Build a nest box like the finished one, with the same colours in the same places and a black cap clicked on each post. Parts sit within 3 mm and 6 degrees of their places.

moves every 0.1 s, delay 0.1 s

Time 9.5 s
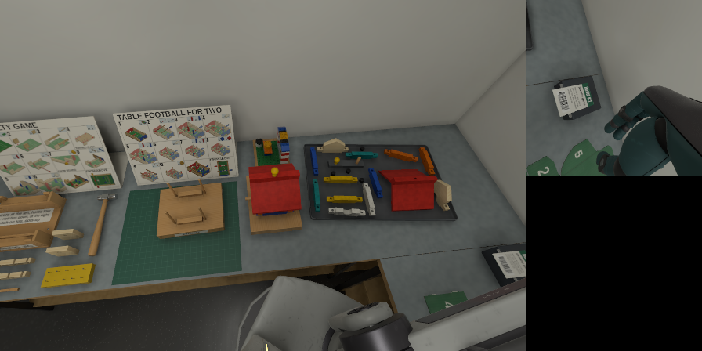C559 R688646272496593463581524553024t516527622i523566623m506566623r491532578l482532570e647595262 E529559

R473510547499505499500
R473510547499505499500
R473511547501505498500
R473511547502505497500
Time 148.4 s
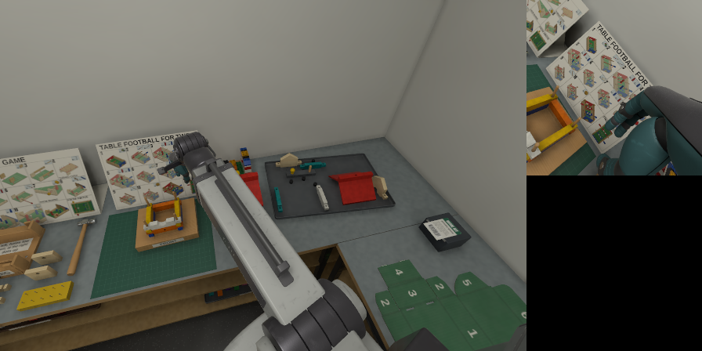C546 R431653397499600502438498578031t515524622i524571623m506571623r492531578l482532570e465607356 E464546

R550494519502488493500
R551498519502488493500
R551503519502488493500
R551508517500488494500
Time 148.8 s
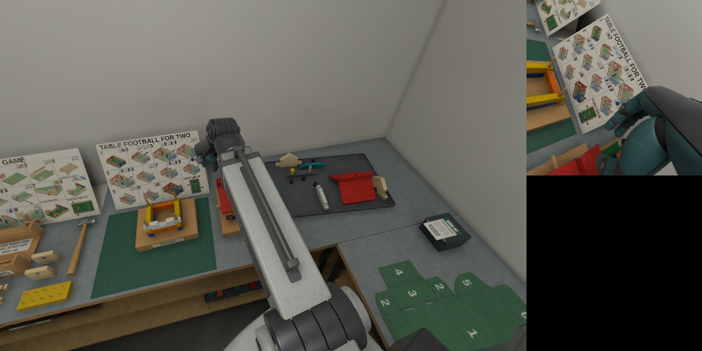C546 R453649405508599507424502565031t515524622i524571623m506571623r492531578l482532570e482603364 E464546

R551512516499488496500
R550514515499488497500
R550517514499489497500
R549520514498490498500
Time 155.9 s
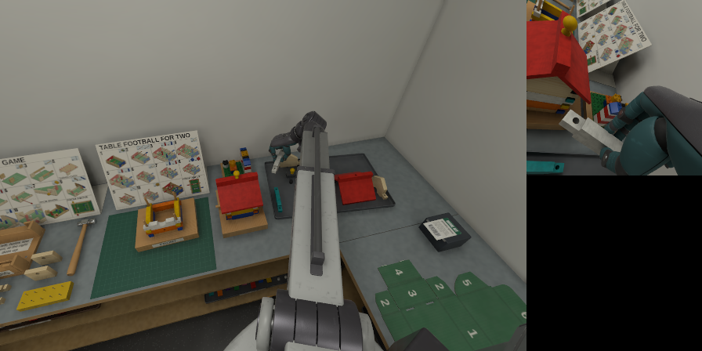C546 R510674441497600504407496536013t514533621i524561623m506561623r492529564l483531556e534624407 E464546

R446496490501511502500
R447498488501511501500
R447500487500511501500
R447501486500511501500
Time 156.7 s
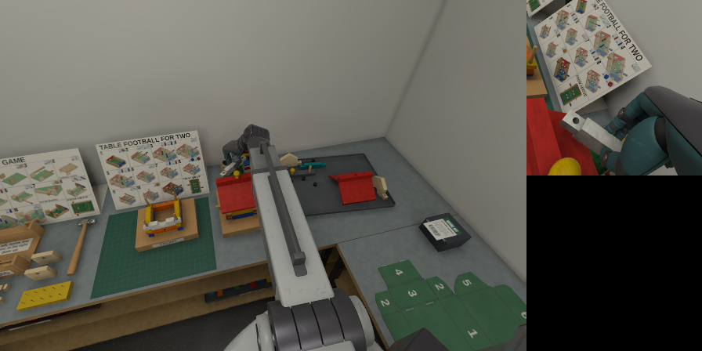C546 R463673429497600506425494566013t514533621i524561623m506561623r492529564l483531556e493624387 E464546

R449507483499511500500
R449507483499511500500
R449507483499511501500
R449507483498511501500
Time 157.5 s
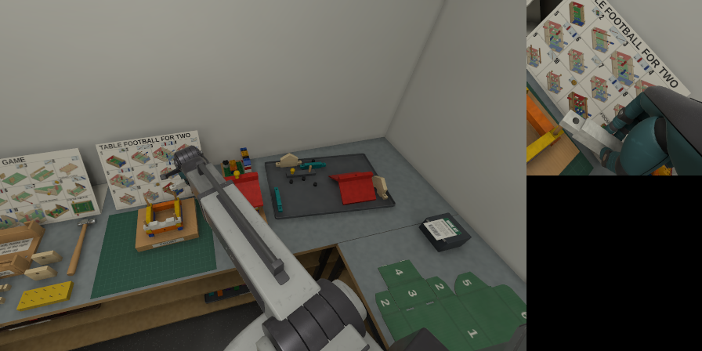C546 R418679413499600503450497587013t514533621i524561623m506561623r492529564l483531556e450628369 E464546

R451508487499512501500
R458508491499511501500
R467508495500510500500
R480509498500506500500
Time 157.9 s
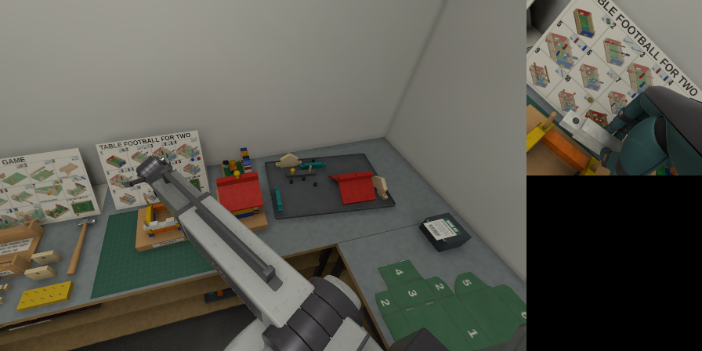C546 R397682407499600502467498594013t514533621i524561623m506561623r492529564l483531556e428631364 E464546

R491508500
R498505501
hold
hold
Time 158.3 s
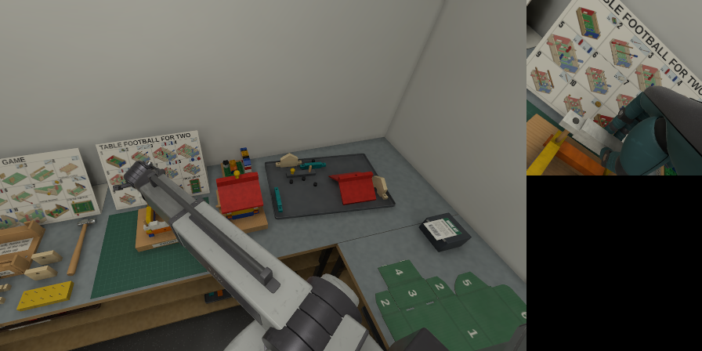C546 R391686407499600502472497596013t514533621i524561623m506561623r492529564l483531556e421634363 E464546

hold
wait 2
R502500501
hold
hold
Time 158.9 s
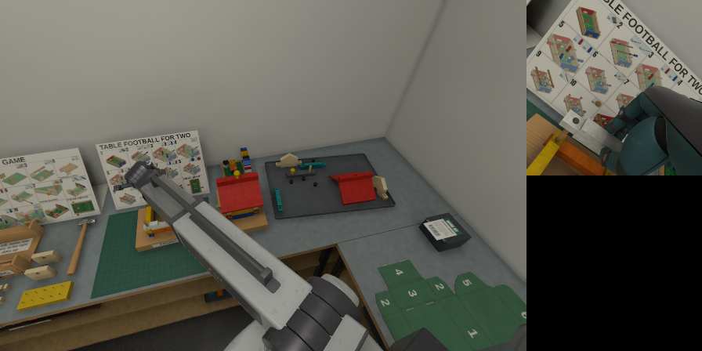C546 R391686407499600502472497596013t514533621i524561623m506561623r492529564l483531556e422634363 E464546

R501500501
hold
R501500501500501500500
R500502501
R500504501499502500500
R501504501
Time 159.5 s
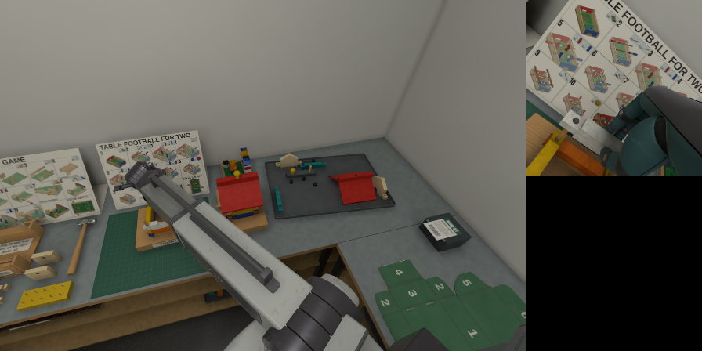C546 R391686407499600502473498596013t514533621i524561623m506561623r492529564l483531556e421634363 E464546

R501505501
R501507501
R500508501
R500505501
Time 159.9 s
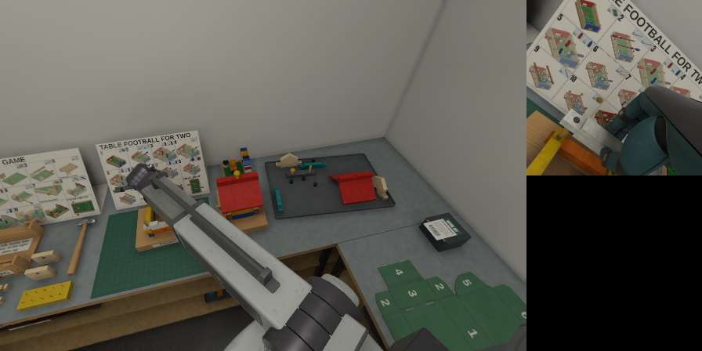C546 R392689407499600502474498596013t514533621i524561623m506561623r492529564l483531556e421636363 E464546

Rt502517493
hold
hold
R500508501
R500516501500500501500
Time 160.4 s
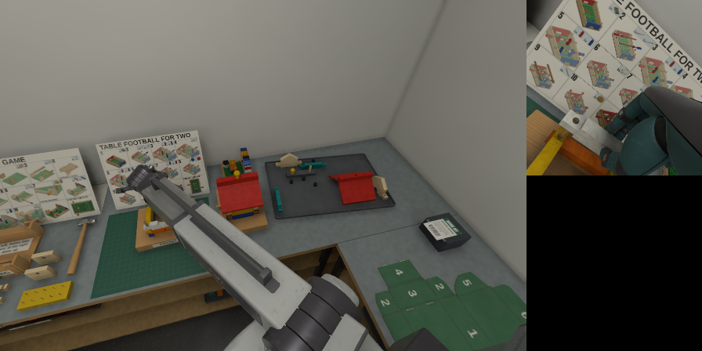C546 R392690407499600502474498596013t514533621i523560622m506561623r492529564l483531556e421637363 E464546

R501519501
R501518501
R501514501
R500509502
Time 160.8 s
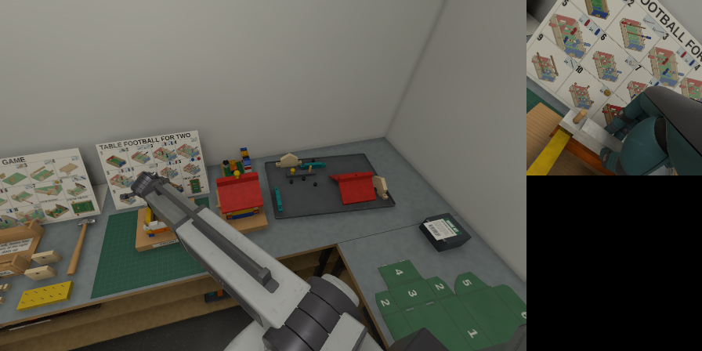C546 R392699407499600502474498596013t514533621i523560622m506561623r492529564l483531556e421644364 E464546

R500504502
hold
hold
R500502501
R500504501
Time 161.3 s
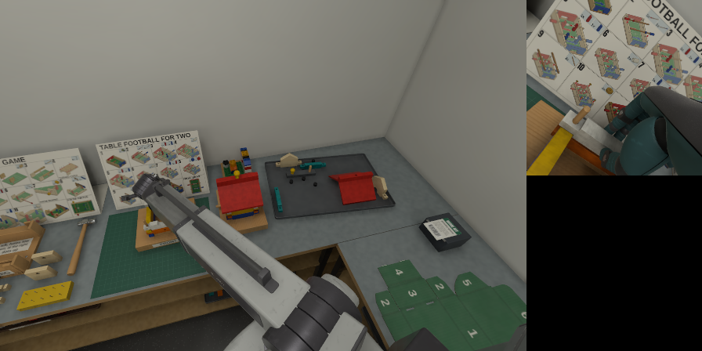C546 R391700407499600502474498596013t514532621i523560622m506561623r492529564l483531556e421646364 E464546

R500504501
Rt502514495i499492498m500494497r500500499
R501501501t501505498i500497499m500498499
Rt500499500i500501500m500501500r499500500
Rr499500500
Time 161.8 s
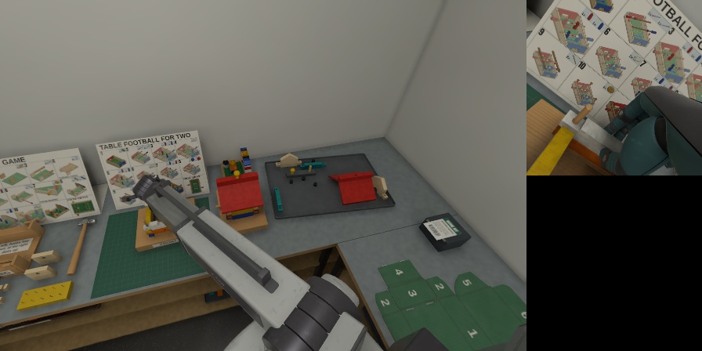C546 R391701407498600502474498596014t515531622i524560622m506561623r492529564l483531556e421647364 E464546

Ri500501500m500501500r500501500
Rt500499500i500501500m500501500r500500499
Rt500497500i500503500m500503500
Rt500495500i500507500m500505500r500500503l500500504
Rt500496500i500506500m500505500r500499506l500500509
Rt501499500r500502509l500500506
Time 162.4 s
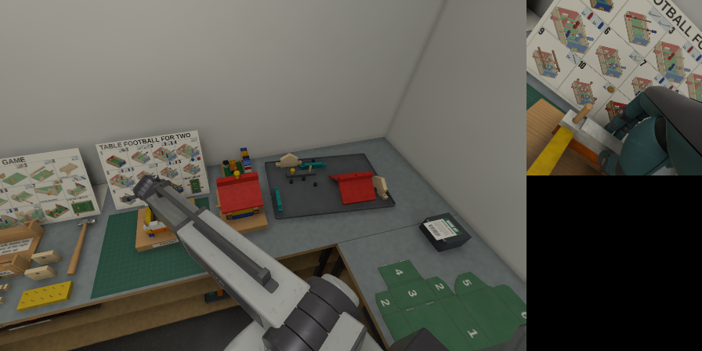C546 R391702407499600502474498596022t514528622i524564623m506565623r492529565l483531557e421647364 E464546

Rl500501509
Rr500502505
Rl500501503
Rr499501503l500501502
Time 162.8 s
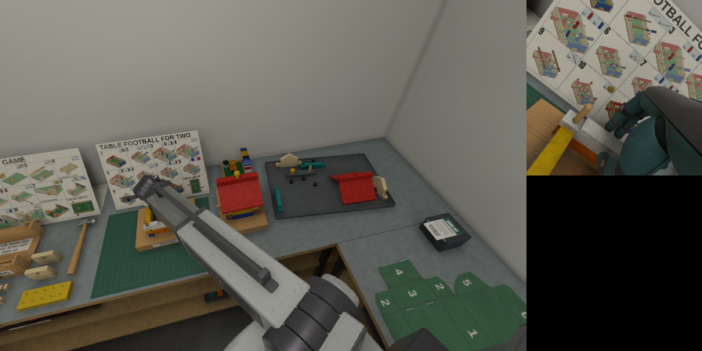C546 R391702407499600502474498596027t515527622i524568623m506568623r492531575l482531567e421647364 E464546

Rl500501502
hold
Rr500500501l500501502
R500499501
R500494501l500500502
R501488500
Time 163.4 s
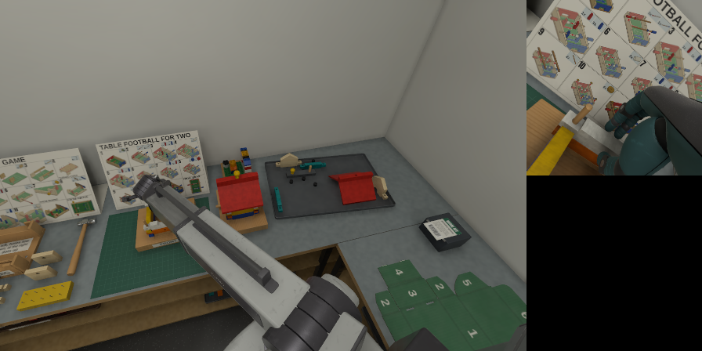C546 R391701407499600502474498596027t515527622i524568623m506568623r491532578l482532570e421647364 E464546

R501476500
R501466501
R505466500500497499500
R511470500500492499500
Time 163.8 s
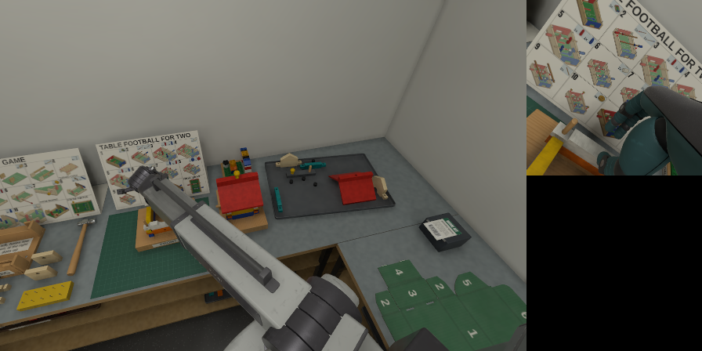C546 R392690407499600502473498596027t515527622i524568623m506568623r491532579l482532571e422638364 E464546

R524475502499488500500
R538481505499485500500
R546486509500484500500
R549490513499484500500
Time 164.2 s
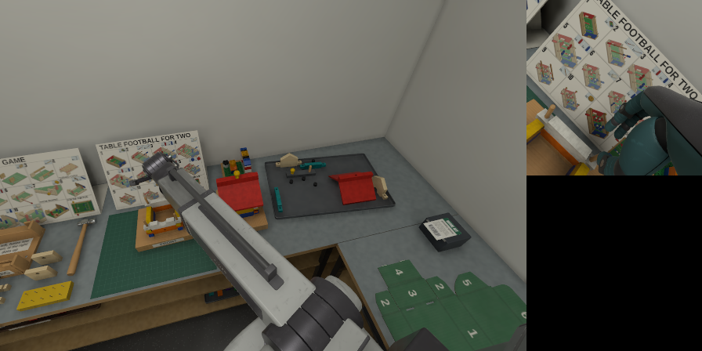C546 R404679408499600501455499589027t515527622i524568623m506568623r491532579l482532571e434629365 E464546

R550492516499485500500
R550493518499486500500
R550494518499486499500
R549496519500487499500
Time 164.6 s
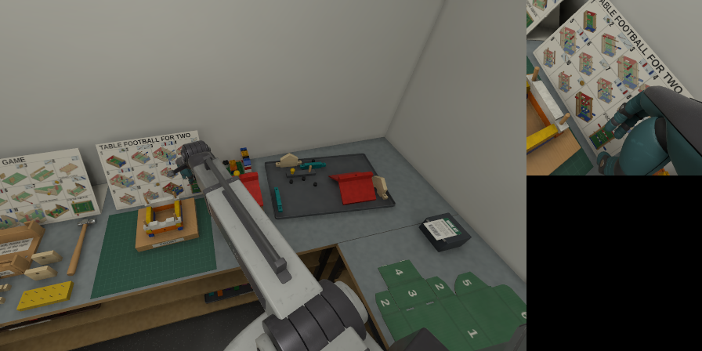C546 R426676415499600500436499577027t515527622i524568623m506568623r491532579l482532571e457625373 E464546

R549497520500487499500
R549498520499487499500
R549498519499487499500
R549499519500487500500
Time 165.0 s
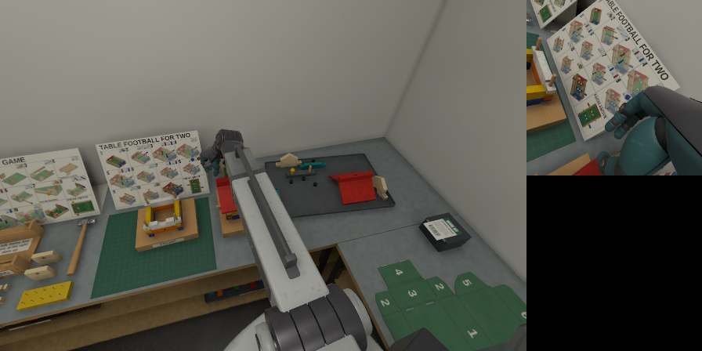C546 R448674423499600499422500563027t515527622i524568623m506568623r491532579l482532571e478624384 E464546

R550501518500487500500
R550503517500486499500
R550504515500486499500
R550507513500486499500
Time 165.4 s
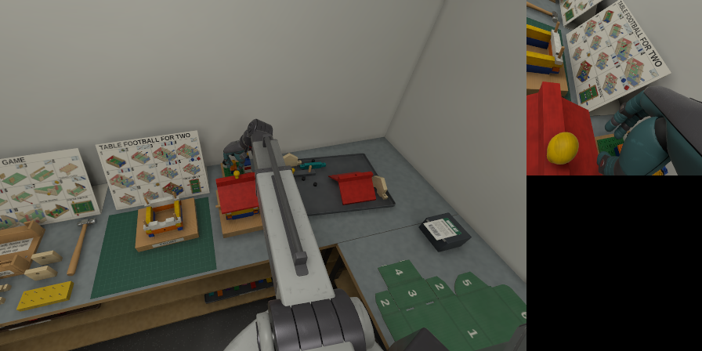C546 R470675431499600499411500545027t515527622i524568623m506568623r491532579l482532571e498624396 E464546

R550510510500486500500
R549514507500485500500
R548519503500484499500
R545524499500484499500
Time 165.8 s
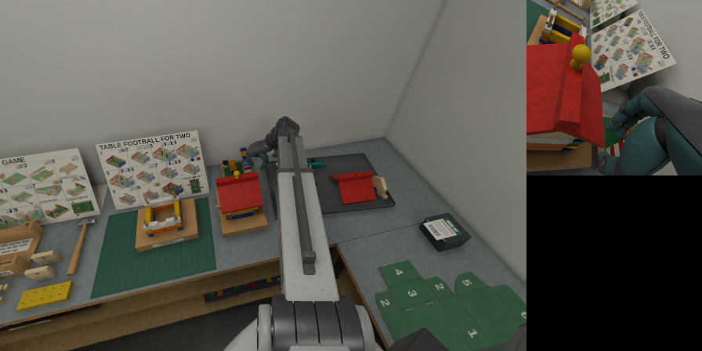C546 R492680434499600500403499524027t515527622i524568623m506568623r491532579l482532571e518628406 E464546

R540530493500485499500
R534536489500486499500
R525541486500487499500
R517542487500489499500
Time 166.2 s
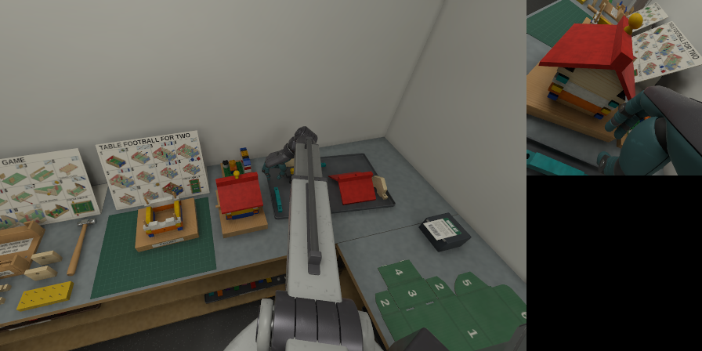C546 R509694431499600500400499501027t515527622i524568623m506568623r491532579l482532571e533639410 E464546

R510538490500492499500
R505532494500494499500
R502523497500496499500
R500514499500498500500
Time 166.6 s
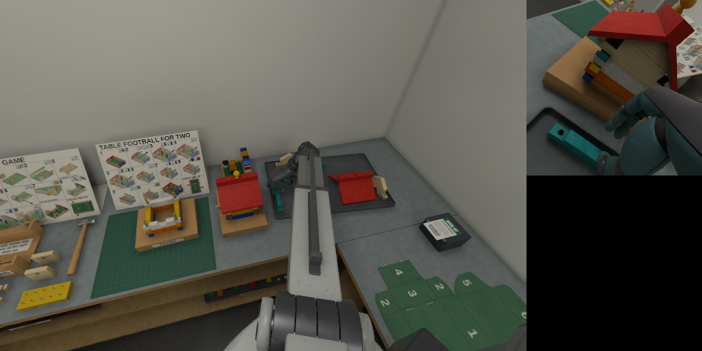C546 R514710426500600500401500489027t515527622i524568623m506568623r491532579l482532571e537653409 E464546

hold
R499501501
hold
hold
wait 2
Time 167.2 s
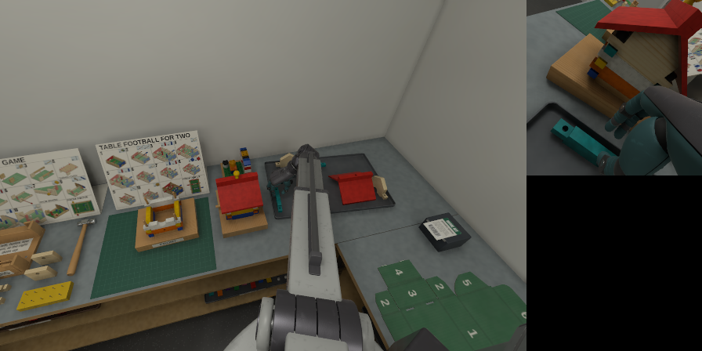C546 R514713426500600501401500488027t515527622i524568623m506568623r491532579l482532571e537656409 E464546

R499500500
hold
hold
R499500500
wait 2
R499505500
R500511499
R500515499
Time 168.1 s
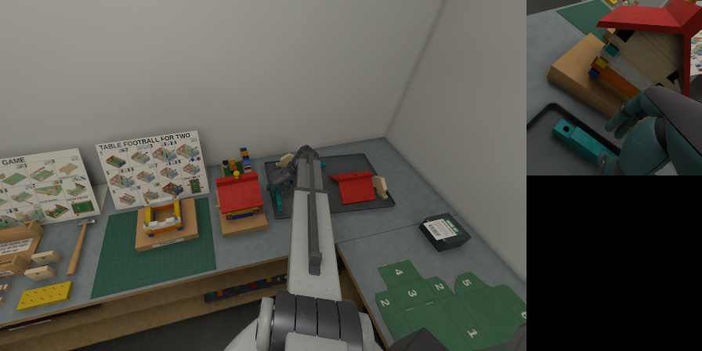C546 R513714426500600500401500488027t515527622i524568623m506568623r491532579l482532571e537657409 E464546

R500517500t500501500i500499500m500499500
R499515501t500505500i500496500m500495500
R499511501i500492500
Rt500504500i500496500m500495500
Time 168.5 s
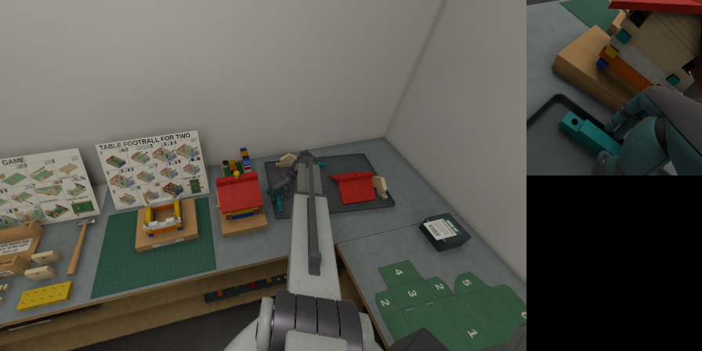C546 R513721426500600500401500488022t515529622i524566623m506565623r491532579l482532571e537663409 E464546

R500501500t500504500i500495499m500495500
Rt500501500i500496499
Rt500507498m500497499r500499498l501500499
Rt501515494i499494499m500494497r500499496l502499497
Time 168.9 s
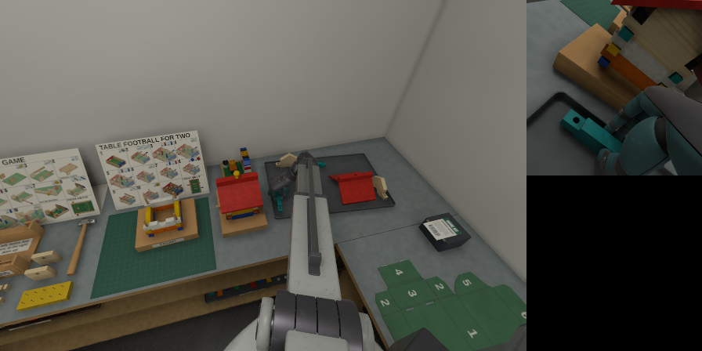C546 R514721426500600501401500488016t515531622i524561622m506561623r491531579l482532571e537664409 E464546

Rt502521491i498492498m499492495l502499496
R499499501i498491498r500499496l502499496
R499497501t502519493i498489497m499489495r500499496l502499496
R499494500i498488497r500499496l501499496
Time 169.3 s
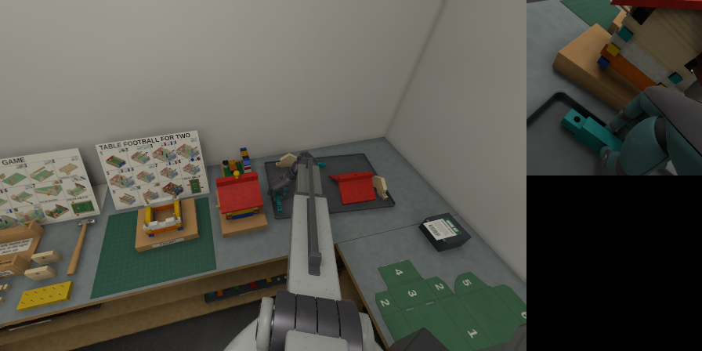C546 R513721426500600500401500488013t515534621i524562623m506562622r491530575l483531566e537664409 E464546

R499493500r500499496l501499496
Rr500499496l501500497
R500499500t503520492i499490497m500491496r500499496l501500497
Ri499491498r500499496
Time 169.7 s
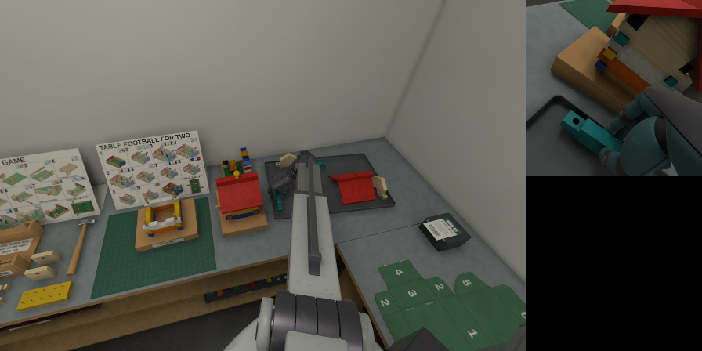C546 R513719426500600501401500488013t515533622i523560622m506561622r492529571l484530561e537662409 E464546

hold
R499499501r500500496l500501499
R499494502
R498487503
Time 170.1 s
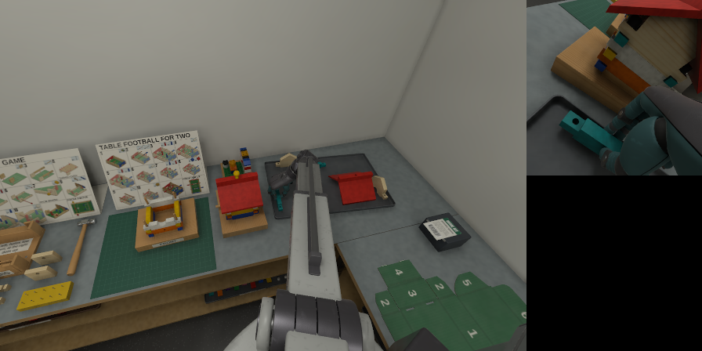C546 R513719426500600500401500488013t515533622i524560622m506561622r492528568l484530558e537661409 E464546

R495475507r500500496l500501499
R491465512
R486459517500499500500
R481456521
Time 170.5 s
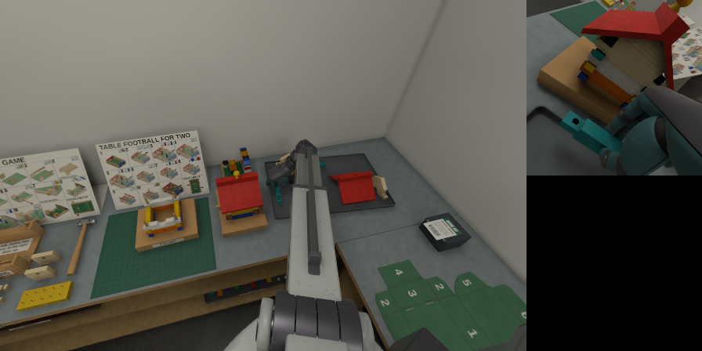C546 R511706430500600501401500488013t515533622i524560622m506561622r492528565l483531557e535652412 E464546

R478456523501499501500
R475457522502499501500
R471459520502499501500
R468460517503498501500
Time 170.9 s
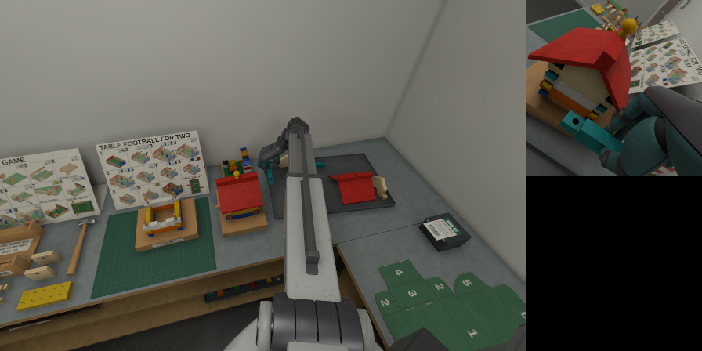C546 R501687439499600502401499486013t515533622i524560622m506561622r492528564l483531556e528636420 E464546

R465462512504498501500
R461465506504499502500
R457469498504499502500
R455473490505498502500
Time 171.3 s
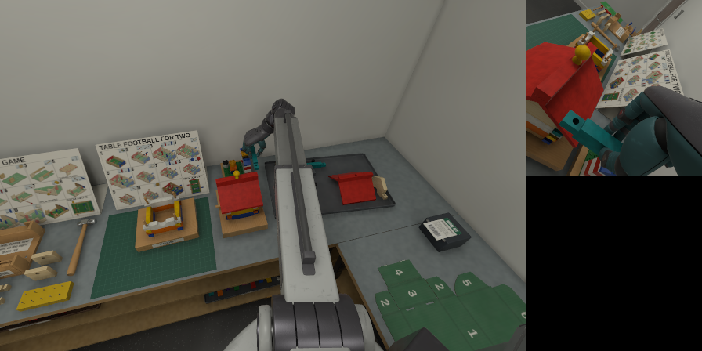C546 R484670443497600508401499484013t515533622i524560622m506561622r492528564l483531556e515622423 E464546

R454478483504498502500
R455484477503498502500
R456490472
R456495469501498501500
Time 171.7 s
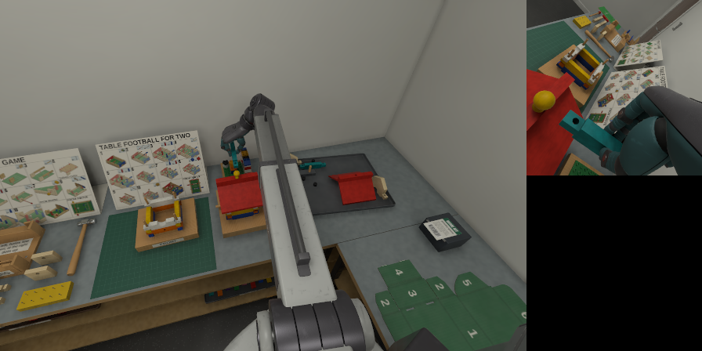C546 R464661435495599513402498481013t515533622i524560622m506561622r492528564l483531556e499613414 E464546

R457498466500498500500m499492497
R459501465498499500500
R460504465497499500500
R460506466497498499500
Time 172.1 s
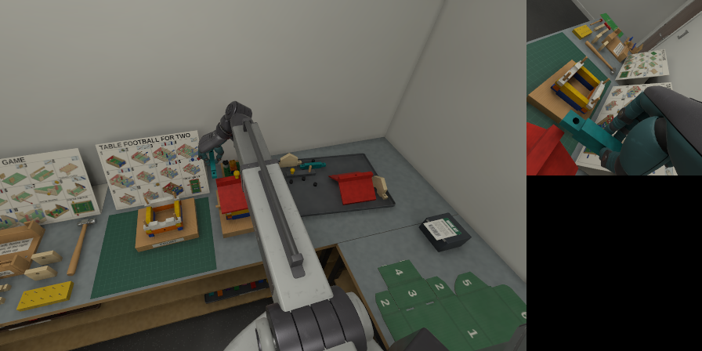C546 R446661419495599512402498479013t515533622i524560622m506561622r492528564l483531556e483612401 E464546

R460507466496498499500
R460509466495498499500
R460510467495498499500
R459511469495499499500
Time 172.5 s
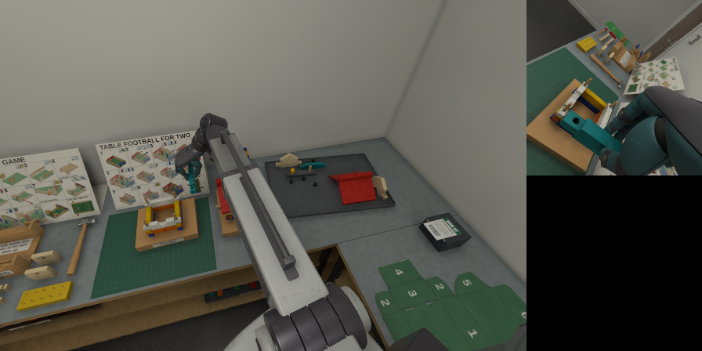C546 R428664404498600506403499476013t515533622i524560622m505561622r492528564l483531556e468615389 E464546

R457513471496499499500
R455514474496498500500
R454515479496498500500
R453516484497499500500
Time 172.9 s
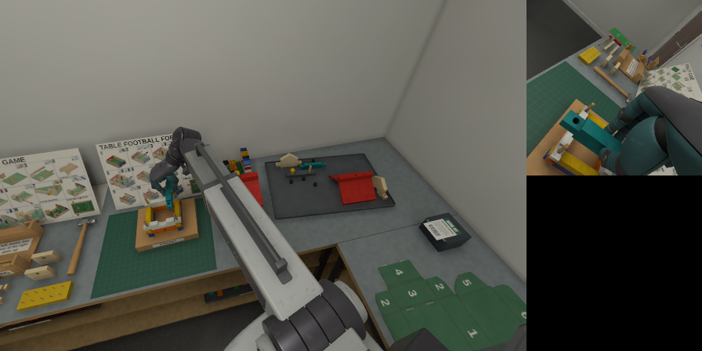C546 R409670391499600500403500474013t515533622i524560622m505561622r492528564l483531556e451619381 E464546

R452519491497499500500
R454520499
R463521505
R474521508
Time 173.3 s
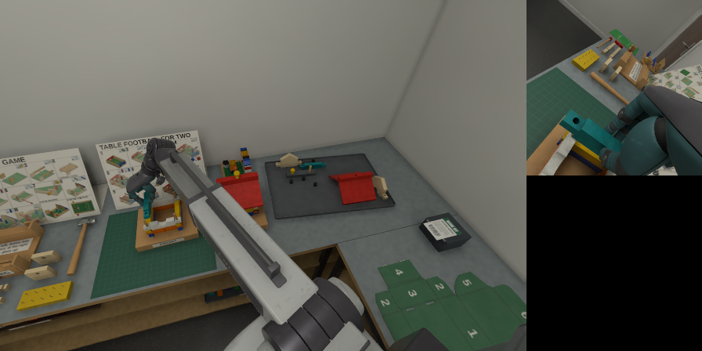C546 R388679387501600497404500473013t515533622i524560622m505561622r492528564l483531556e432626380 E464546

R486517508500500501500
R494512505
R499505502
hold
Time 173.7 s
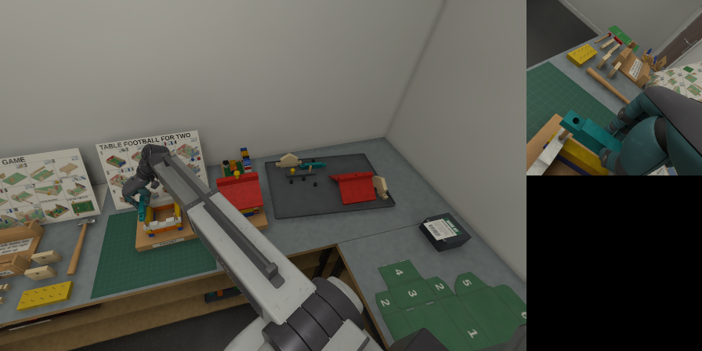C546 R383686389500600497404499472013t515533622i524560622m505561622r492528564l483531556e425633383 E464546

R501500501
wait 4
R501499502
hold
R501500501
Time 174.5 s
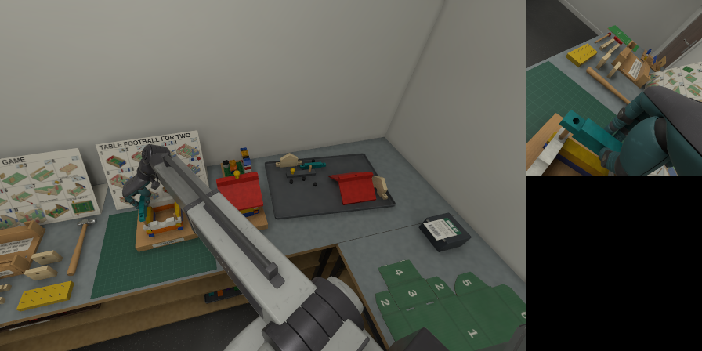C546 R383686389500600497404499472013t515533622i524560622m505561622r492528564l483531556e425633383 E464546

hold
hold
R500501500502500501500
R500503499504500503500
R501504499
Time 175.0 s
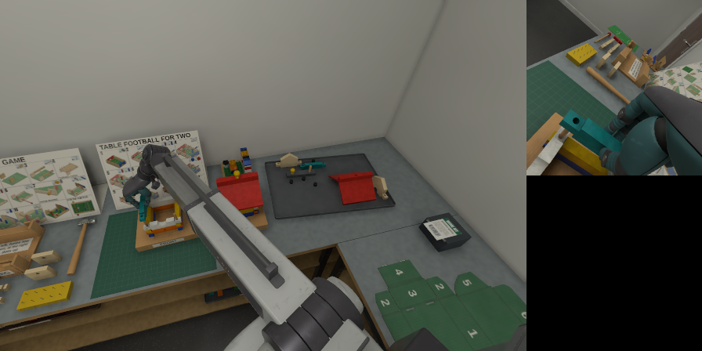C546 R383686389499600498404499472013t515533622i524560622m505561622r492528564l483531556e425634383 E464546

R501505500
R500508501
R500509501
R501506501
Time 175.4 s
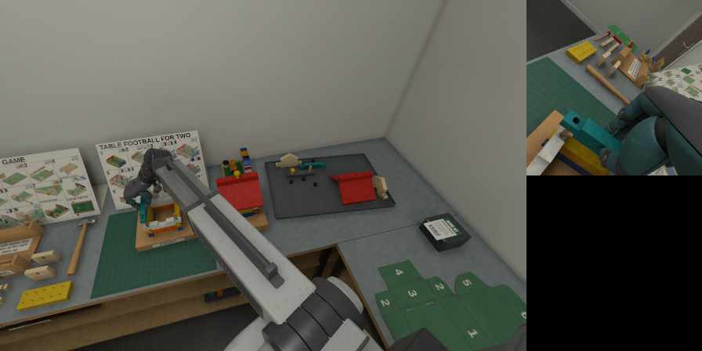C546 R383688389497600500404497472013t515533622i524560622m505561622r492528564l483531556e426636381 E464546

hold
hold
R500508501
R500516501
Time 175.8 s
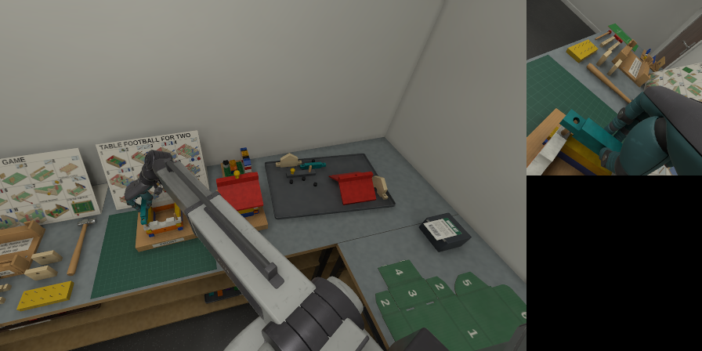C546 R383690389497600500404497472013t515533622i524560622m505561622r492528564l483531556e426637381 E464546

R500515501
R500510500
R500505500
hold
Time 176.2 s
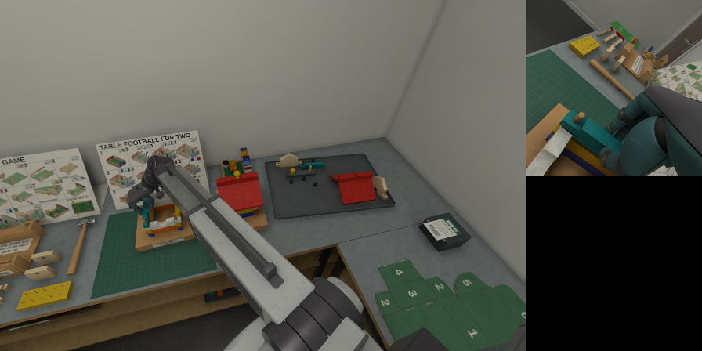C546 R383696389497600500404497472013t515533622i523560622m505561622r492528564l483531556e426642381 E464546

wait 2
R500501501
R500503501
R501503500
R501502500t502515494i499494498m500495498
